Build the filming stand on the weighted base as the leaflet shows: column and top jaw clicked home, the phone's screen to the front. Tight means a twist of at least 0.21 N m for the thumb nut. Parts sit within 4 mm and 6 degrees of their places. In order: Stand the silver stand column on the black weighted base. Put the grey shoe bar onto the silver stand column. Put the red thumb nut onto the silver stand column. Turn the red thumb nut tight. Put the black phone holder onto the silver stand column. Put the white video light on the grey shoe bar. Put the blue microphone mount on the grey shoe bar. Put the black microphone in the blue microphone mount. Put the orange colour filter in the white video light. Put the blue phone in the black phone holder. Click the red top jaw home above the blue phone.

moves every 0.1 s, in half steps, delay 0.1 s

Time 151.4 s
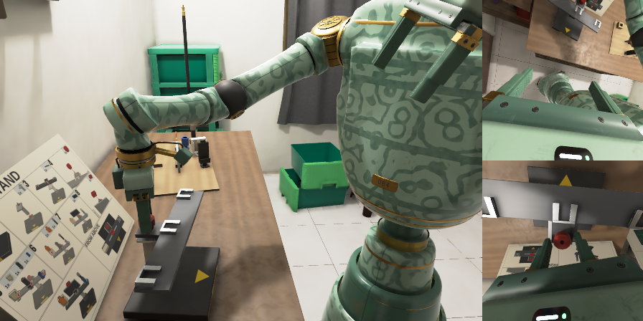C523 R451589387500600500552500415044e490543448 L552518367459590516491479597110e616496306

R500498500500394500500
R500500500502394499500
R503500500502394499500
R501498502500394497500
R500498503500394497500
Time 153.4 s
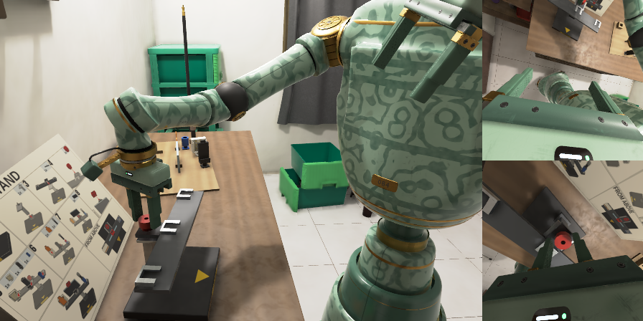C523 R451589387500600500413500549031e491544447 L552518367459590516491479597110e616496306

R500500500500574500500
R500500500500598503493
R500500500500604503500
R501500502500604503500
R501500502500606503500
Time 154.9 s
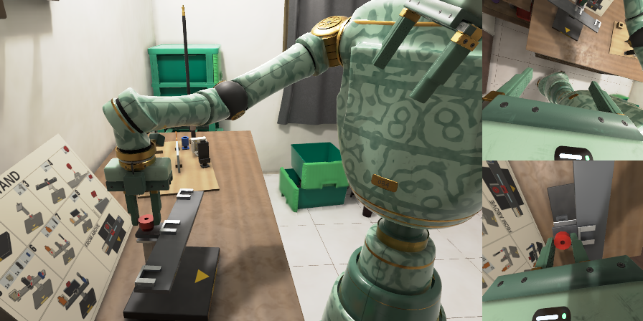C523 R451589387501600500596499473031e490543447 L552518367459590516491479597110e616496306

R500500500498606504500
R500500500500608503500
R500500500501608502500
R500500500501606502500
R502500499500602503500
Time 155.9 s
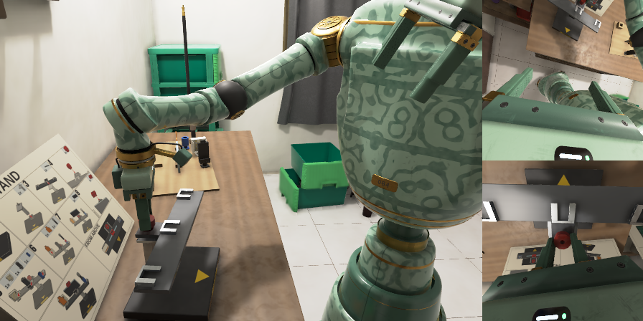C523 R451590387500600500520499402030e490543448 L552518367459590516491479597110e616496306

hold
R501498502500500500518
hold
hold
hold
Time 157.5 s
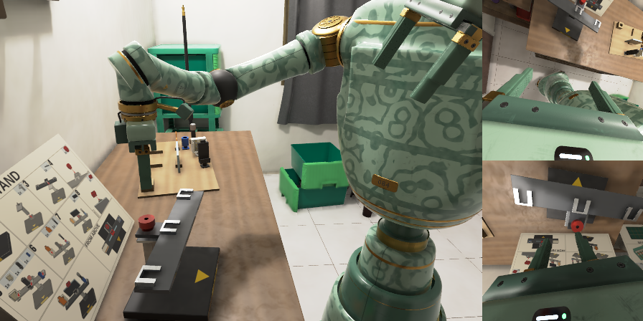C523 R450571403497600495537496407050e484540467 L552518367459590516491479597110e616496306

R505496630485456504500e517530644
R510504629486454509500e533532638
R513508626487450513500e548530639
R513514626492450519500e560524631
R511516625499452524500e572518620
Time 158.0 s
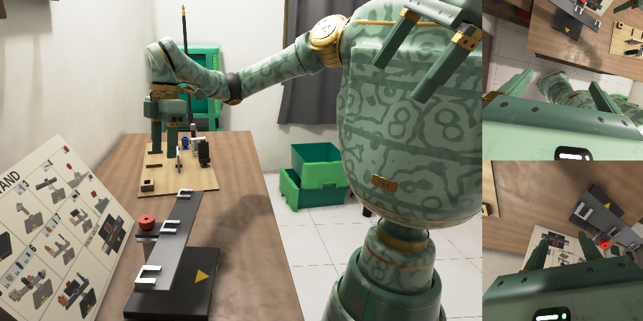C523 R452572437490597479574493433059e494548505 L552518367459590516491479597110e616496306

R514520628511450530500e579516606
R512524629525450534500e585524585
R513528634541452534500e584528566
R515528632552456530500e579528546
R515530630565460522500e569520537
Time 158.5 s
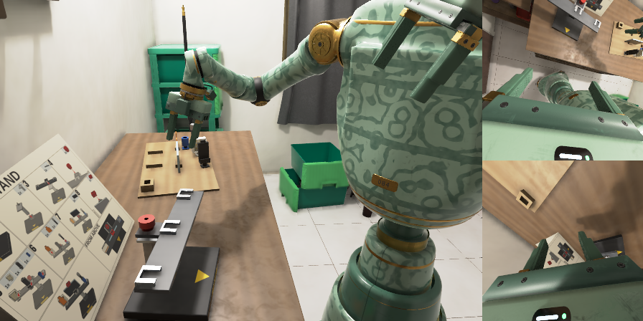C523 R456579476465594499592534480059e517555526 L552518367459590516491479597110e616496306

R517532625570464513500e559510532
R519534624574470502500e549498532
R520536623576474495500e542488533
R523538626574476486500e536476535
R524542625570478479500
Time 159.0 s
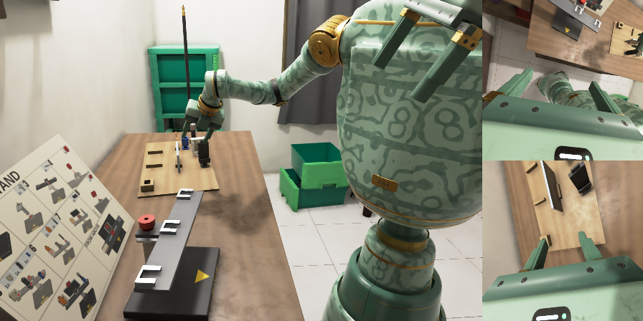C523 R460588505461581543592531524059e531555535 L552518367459590516491479597110e616496306

R522546616561482476500
R519548603548486476500
R513540577533492481500
R509532552520494486500
R504518527509496492500
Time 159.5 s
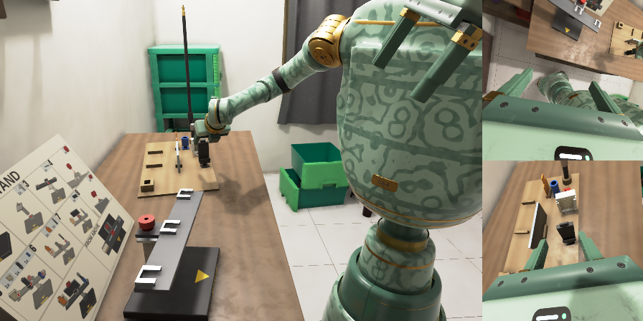C523 R464601530468566568591501542059e533547541 L552518367459590516491479597110e616496306

R503506510503500497500
R501500502
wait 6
R500500500
hold
hold
R493514511
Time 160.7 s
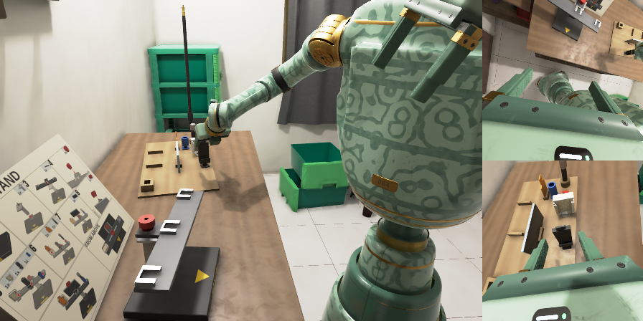C523 R464601530468566569591500542059e533546541 L552518367459590516491479597110e616496306

R488530523
R486536530
R487534531
R490526526
R494516518
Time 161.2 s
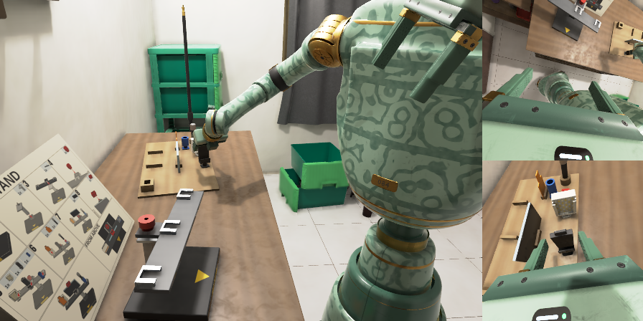C523 R461609537469565569591500542059e531545541 L552518367459590516491479597110e616496306

R496506508
hold
hold
R501500502500500500460
R501500502500500500460
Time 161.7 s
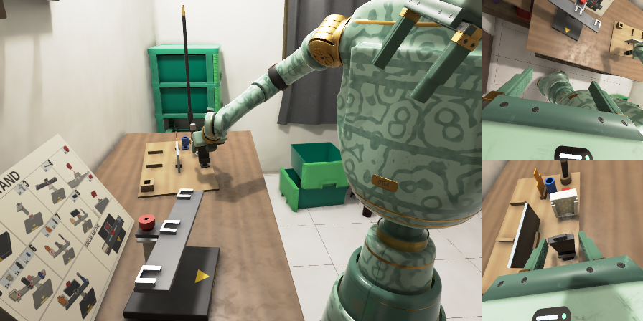C523 R460610538468566569591500542054e531545541 L552518367459590516491479597110e616496306

R500500500500500500461
hold
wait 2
R502480499
R499458496500498500500
R496438483501494504500
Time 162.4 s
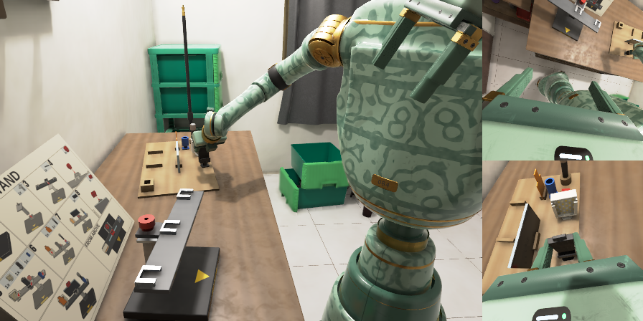C523 R460608538468566568591500542039e531543542 L552518367459590516491479597110e616496306

R491424461504488512500
R484418430508478522500
R474420405511470532500
R467424387511464545500
R467430377511458555500
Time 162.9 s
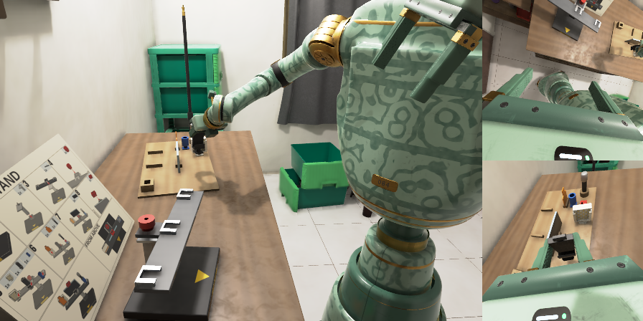C523 R456587521444553564580514559039e530542541 L552518367459590516491479597110e616496306

R468438372508454561500e448490480
R470444368504450562500
R471448363500450560500
R477454361496450552500
R483460359494450541500
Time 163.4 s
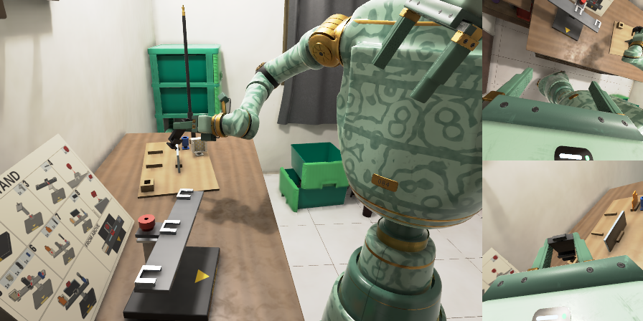C523 R448571486406507534533543584039e518546533 L552518367459590516491479597110e616496306

R488466358495454525500
R492474357495460504500
R496482359497466487500
R503490364504474471500
R508496364513480459500e465546413
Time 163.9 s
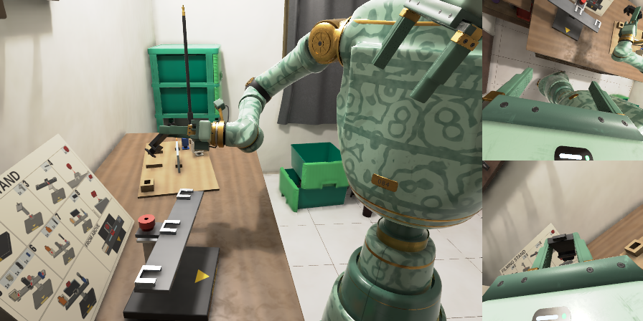C523 R445564448400501500501548588039e510557518 L552518367459590516491479597110e616496306

R520500363521486450500e466558378
R528504366527490444500
R540506369533492445500
R550504374535494451500
R562506380535494461500
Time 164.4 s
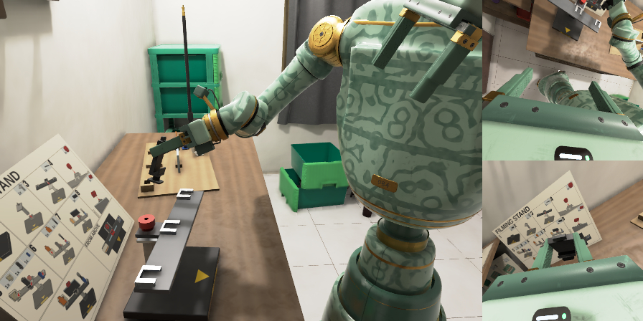C523 R453566413412548497509523597039e508573474 L552518367459590516491479597110e616496306

R568510388530494470500
R568516403523494481500
R557522425514494491500
R530532458505494496500
R503538485e488496510
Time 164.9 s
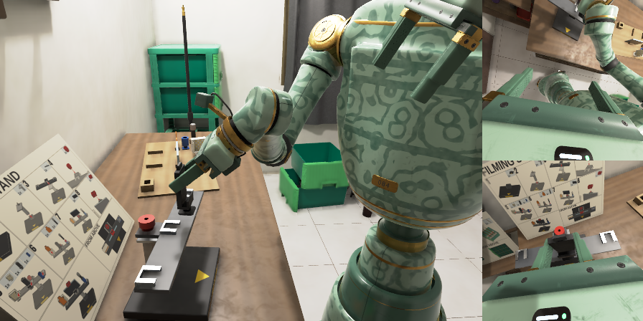C523 R469570387424565505506499600039e519574445 L552518367459590516491479597110e616496306

R494526499e484496515
R497508503500500500500
hold
hold
hold
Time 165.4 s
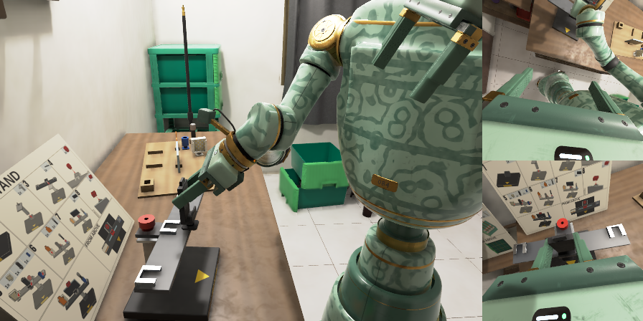C523 R468575386424565505505499600039e517574447 L552518367459590516491479597110e616496306

hold
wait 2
R500502500
R497506500
R496506501498498501500
R496508501
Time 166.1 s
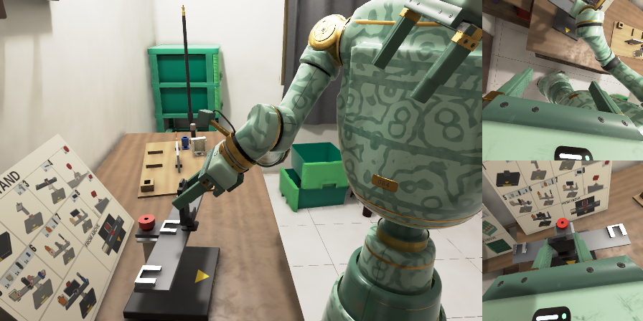C523 R468576386424565505505499600039e516574448 L552518367459590516491479597110e616496306

R496508501
R496506501
R496504501
R491504502
R488504502
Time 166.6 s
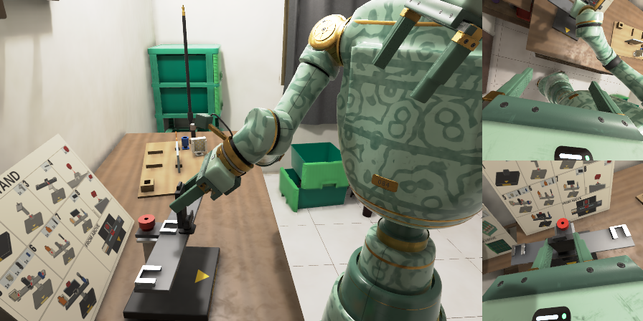C523 R467577386424565503504500600039e515573449 L552518367459590516491479597110e616496306

R487504500
R488504502
R487504503
R484504503
R481504502
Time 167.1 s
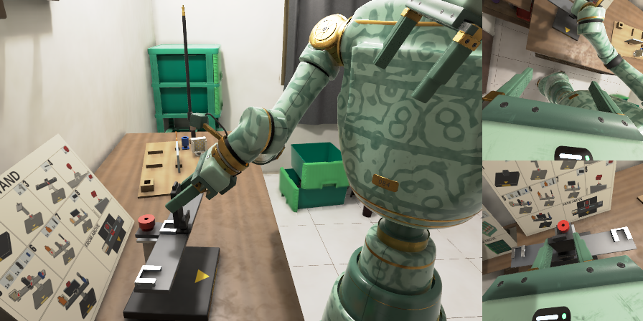C523 R464577386425566503504500600039e513572450 L552518367459590516491479597110e616496306

R481504502
R481504502
R481504502
R481504502
R481504502
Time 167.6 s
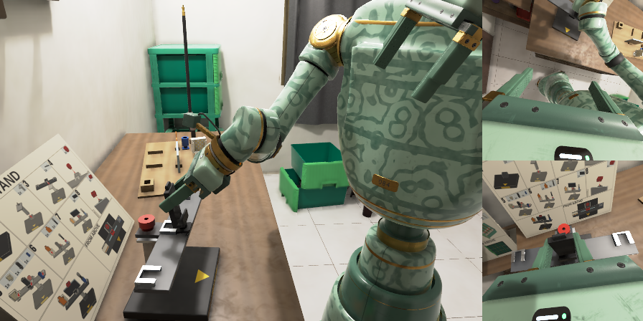C523 R461577386425566503504500600039e511571450 L552518367459590516491479597110e616496306

R481502502
R484502500
hold
hold
hold
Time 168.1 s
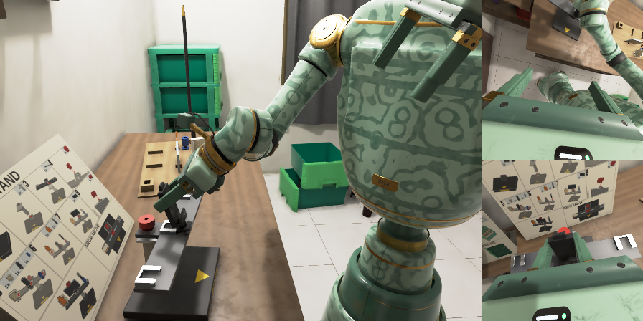C523 R459577386425566503505501600039e510570451 L552518367459590516491479597110e616496306

R504498499503500513500
R516494497504498520500
R523492497503498523500
R527490496502498522500
R527488496501498520500
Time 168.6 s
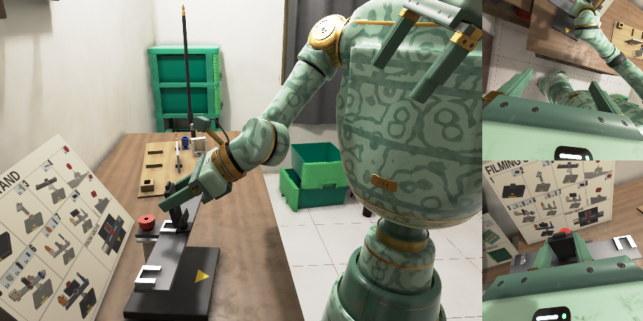C523 R463576386415552503504500600039e511572453 L552518367459590516491479597110e616496306

R522488498500500516500
R510492500499500508500
R503496500
hold
hold
hold
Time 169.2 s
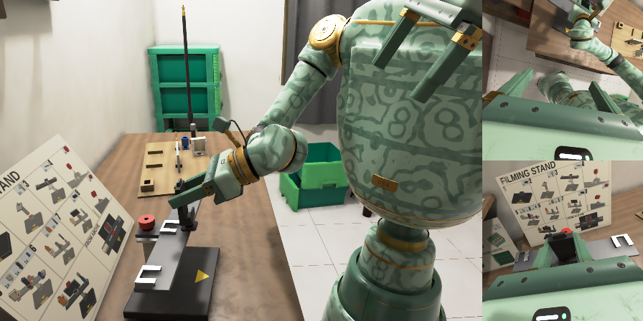C523 R466574385411546503504500600039e512573453 L552518367459590516491479597110e616496306

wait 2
R501500502500500503500
R501504502501502504500
R498508501501502504500
R497510500
R496508501501500502500
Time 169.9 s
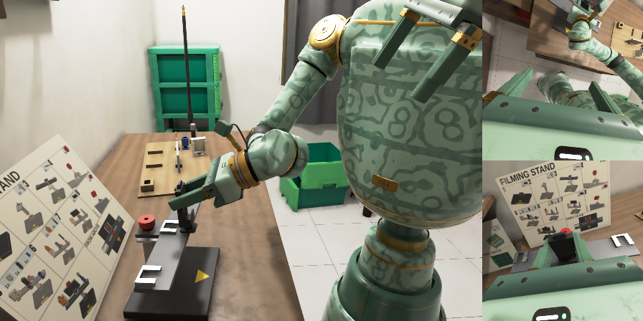C523 R465576386410543504505500600039e512573453 L552518367459590516491479597110e616496306

R493506501
R491504502
R488506502
R486506501
R487504503
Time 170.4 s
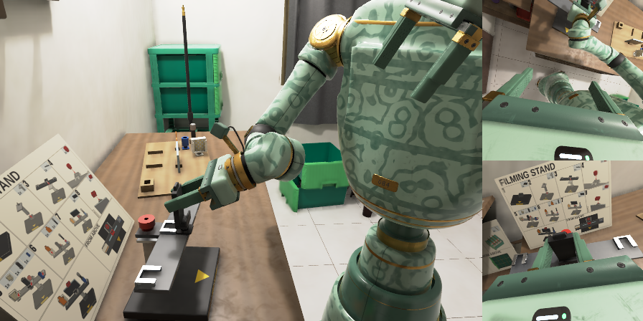C523 R464576385410543504504500600039e511572453 L552518367459590516491479597110e616496306

R483504504
R480506504
R480506504
R481506502
R480506501
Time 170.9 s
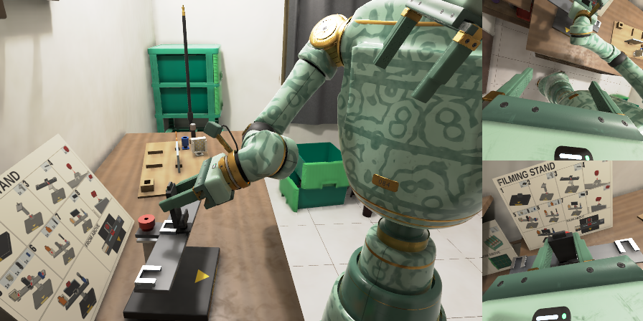C523 R461576386410544504504500600039e509571454 L552518367459590516491479597110e616496306

R480504501
R481504502
R481504502
R483502501
hold
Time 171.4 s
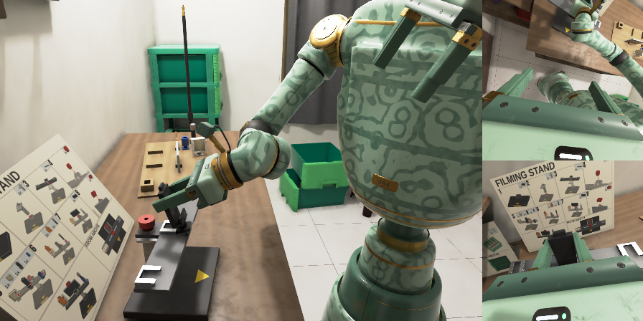C523 R458577386410544504504500600039e507569455 L552518367459590516491479597110e616496306

hold
hold
R502498499502502509500
R509498498501502514500
R514496499501502517500
